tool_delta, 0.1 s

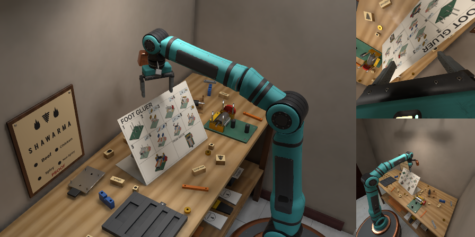R -72 801 1309, 0 100 0, -94 0 -35, 109. Base. Camera 1110, 1 58 81, 100 -2 0

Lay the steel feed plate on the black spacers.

R523574498499501517500 B500500500
